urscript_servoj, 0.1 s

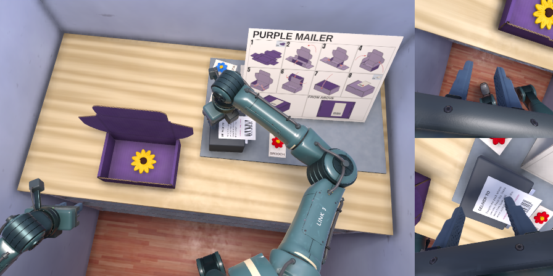R joints 62 56 -59 91 75 -97 20, 493 -341 145, 1 2 -100, 18 -98 -1, 60. L joints 54 45 -60 124 57 -91 42, 426 136 149, 30 -16 -94, -44 -90 1, 33. Torso joints 463. Base. Camera 193 -166 1026, 29 -12 -95, -40 -91 -1
servoj([1.0816, 0.9722, -1.0215, 1.5842, 1.3090, -1.6848, 0.3425]) # right
rq_move(115) # right
servoj([0.9390, 0.7798, -1.0401, 2.1594, 1.0034, -1.5820, 0.7286]) # left
rq_move(178) # left
set_torso([0.463])
set_base([0.000, 0.000, 0.0000])

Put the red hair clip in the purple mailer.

servoj([1.1655, 0.8351, -1.0778, 1.2764, 1.2577, -1.6447, 0.1834]) # right
servoj([0.9370, 0.7804, -1.0412, 2.1587, 1.0016, -1.5795, 0.7277]) # left
set_torso([0.464])
set_base([0.000, 0.000, -0.0001])
